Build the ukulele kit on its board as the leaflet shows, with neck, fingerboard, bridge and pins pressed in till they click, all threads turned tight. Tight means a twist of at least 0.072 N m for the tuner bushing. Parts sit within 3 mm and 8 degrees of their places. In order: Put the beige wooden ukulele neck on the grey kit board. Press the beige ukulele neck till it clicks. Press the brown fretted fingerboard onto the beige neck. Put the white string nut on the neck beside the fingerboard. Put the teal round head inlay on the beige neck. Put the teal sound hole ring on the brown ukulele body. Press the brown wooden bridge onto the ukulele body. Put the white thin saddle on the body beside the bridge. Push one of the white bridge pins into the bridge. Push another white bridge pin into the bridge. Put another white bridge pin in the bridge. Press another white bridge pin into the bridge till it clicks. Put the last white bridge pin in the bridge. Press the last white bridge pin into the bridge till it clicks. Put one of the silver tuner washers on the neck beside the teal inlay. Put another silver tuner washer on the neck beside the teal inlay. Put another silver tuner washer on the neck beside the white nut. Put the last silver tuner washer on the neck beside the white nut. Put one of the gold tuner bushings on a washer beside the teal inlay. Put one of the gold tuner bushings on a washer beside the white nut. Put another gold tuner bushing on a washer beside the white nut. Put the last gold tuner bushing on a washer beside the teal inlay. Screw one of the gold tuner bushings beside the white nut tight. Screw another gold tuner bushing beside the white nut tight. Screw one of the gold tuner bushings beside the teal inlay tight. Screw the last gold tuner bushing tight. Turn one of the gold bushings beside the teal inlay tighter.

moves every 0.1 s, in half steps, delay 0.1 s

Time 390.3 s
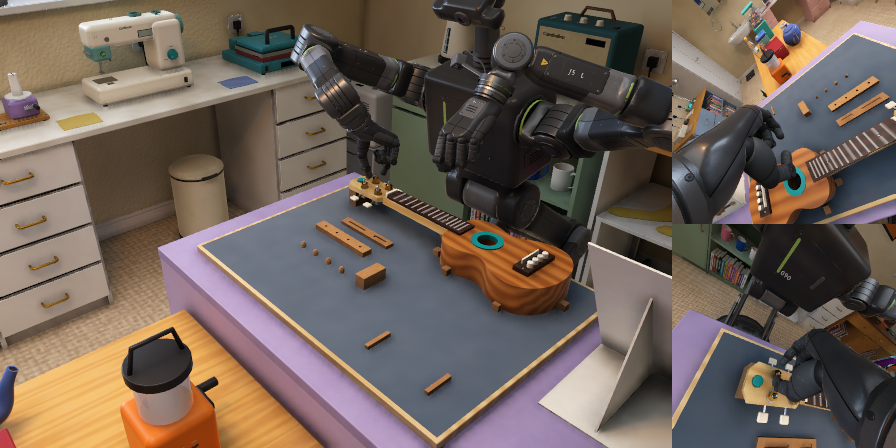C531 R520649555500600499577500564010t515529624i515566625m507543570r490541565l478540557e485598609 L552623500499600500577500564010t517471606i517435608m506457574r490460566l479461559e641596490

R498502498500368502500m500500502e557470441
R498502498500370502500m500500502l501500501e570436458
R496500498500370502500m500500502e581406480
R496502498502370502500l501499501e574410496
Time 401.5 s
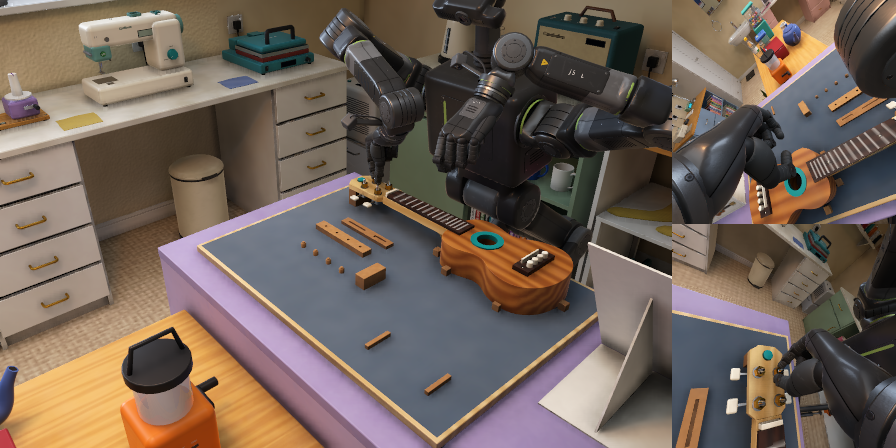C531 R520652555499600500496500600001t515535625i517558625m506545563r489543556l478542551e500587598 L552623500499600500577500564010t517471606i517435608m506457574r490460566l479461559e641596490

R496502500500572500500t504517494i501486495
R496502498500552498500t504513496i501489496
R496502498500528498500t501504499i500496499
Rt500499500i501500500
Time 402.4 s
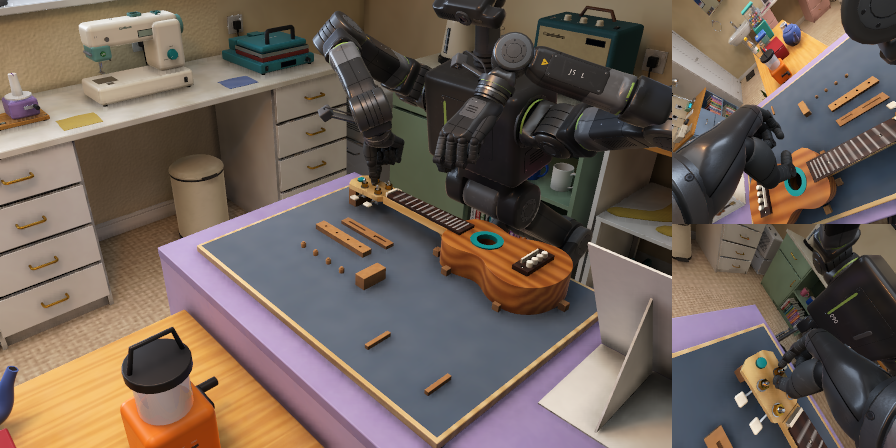C531 R520652555500600500535500594007t514531625i517561626m506545562r489543556l478542551e497588600 L552623500499600500577500564010t517471606i517435608m506457574r490460566l479461559e641596490

Rm500499504r500500503l500499503
Ri499500500r500499504
Rt500501500m500499508r500498507l501498506
R496504498506494498500m500500504
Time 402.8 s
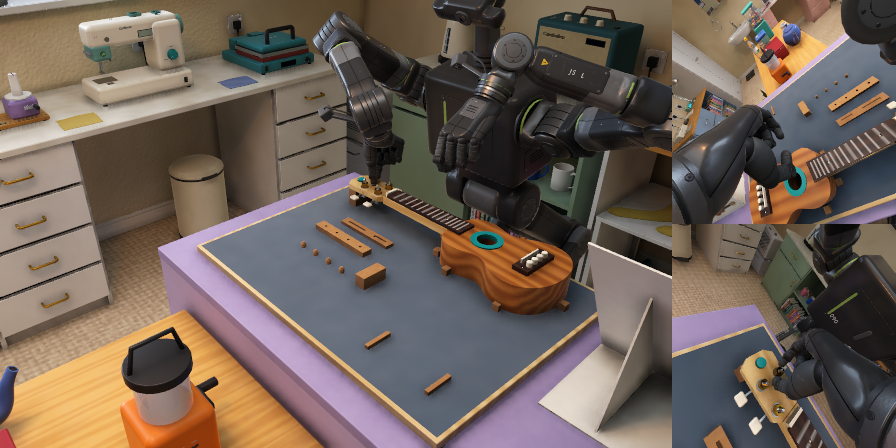C531 R520652555500600500535500594008t515530625i516563626m506543567r490541560l478540555e497588600 L552623500499600500577500564010t517471606i517435608m506457574r490460566l479461559e641596490

R496508498510488497500r500501503l500500503
R498508496508490498500m500500502r500500502l500500502
Rt500500499
Rm500500502
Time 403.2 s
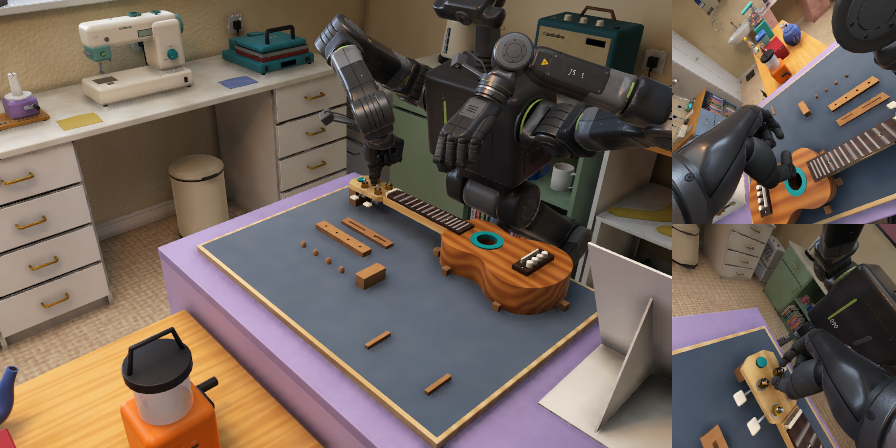C531 R520652555501600504530496595007t516531625i516563626m506543571r490541564l478539558e498589598 L552623500499600500577500564010t517471606i517435608m506457574r490460566l479461559e641596490

Rm500500502r500499501l501500501
Rt498500500m500500502
Rm500500502
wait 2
R496508500t497500501
Rt498504501i500494500m500500501r500500501
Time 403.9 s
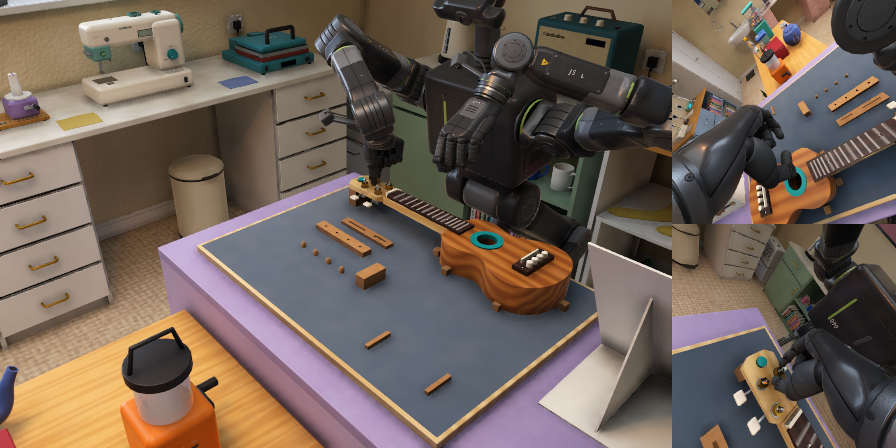C531 R520652555501600504530496595007t516531624i516563626m507543574r490540565l479539559e498589598 L552623500499600500577500564010t517471606i517435608m506457574r490460566l479461559e641596490

Rt499504500
R498508498t500506500i501493500
Rt500508499i500498499
hold
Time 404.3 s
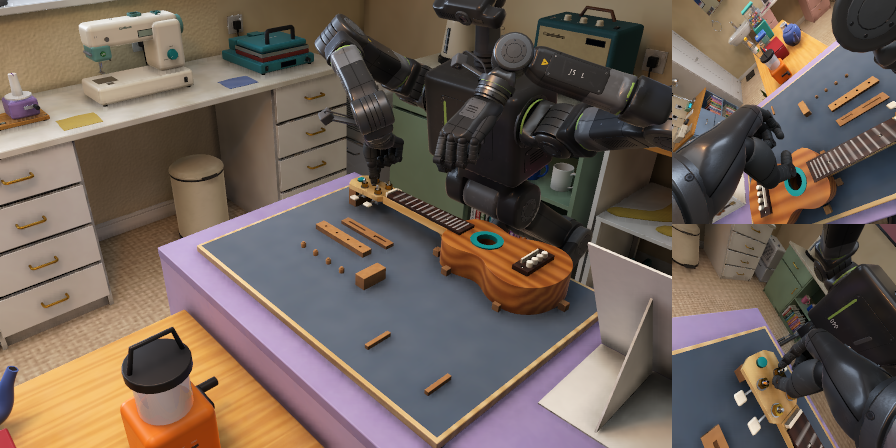C531 R519651555501600504530496595003t515533625i516560627m507543574r490540566l479539559e498589598 L552623500499600500577500564010t517471606i517435608m506457574r490460566l479461559e641596490

Rt500509499
Rt500509497i502489497m500500499
Rt502522492i505476491m500500497r500500497l500500498
R498510500502512498500t504533484i507465483
R498508500502536498500t504536482i508463480m500500497r500500497l501500497e493488518
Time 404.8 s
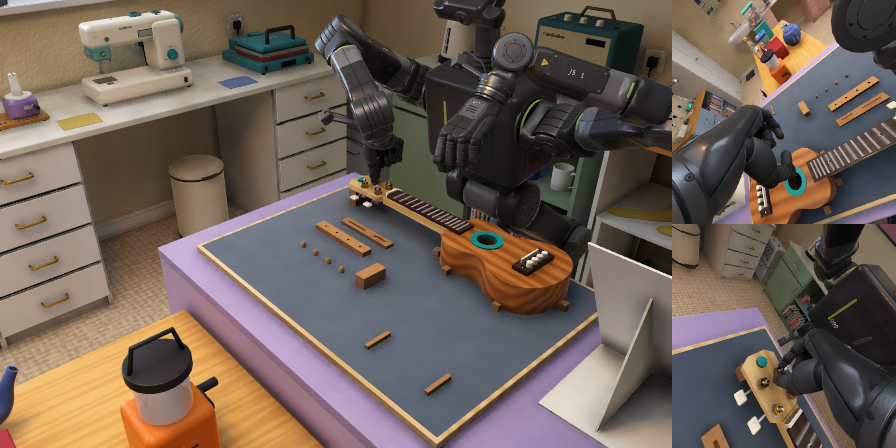C531 R519652555501600504530496595000t515536625i516558626m507543573r490540565l479539558e498589598 L552623500499600500577500564010t517471606i517435608m506457574r490460566l479461559e641596490

R496508498502554498500m500500497r500500497e487486527
R498508498502558500500i507465481m500500497l501501498
R498508498500546500500t507535482m500500497r500500497l500500498
hold
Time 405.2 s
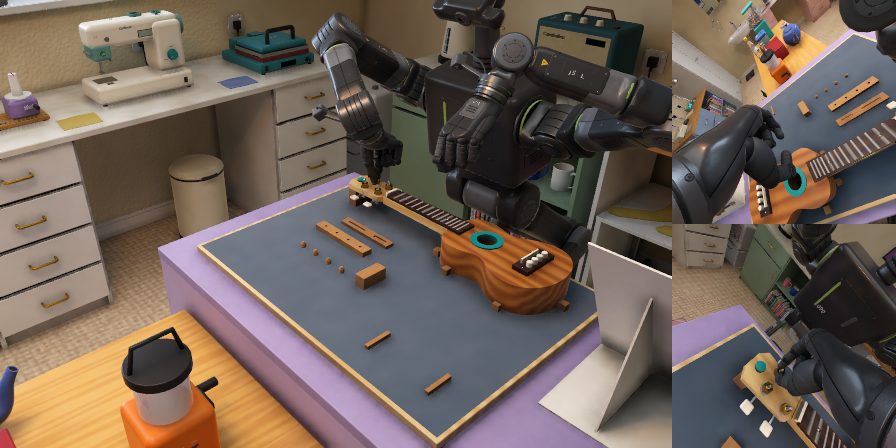C531 R519652555502600504559495581000t511537624i516557626m507544569r490540562l479540556e495588602 L551622500499600500577500564010t517471606i517435608m506457574r490460566l479461559e641596490

R500508498500510498500t511535483m500500497r500501497l500500498
hold
Rt512535482m500500497r500501497l500501498
hold
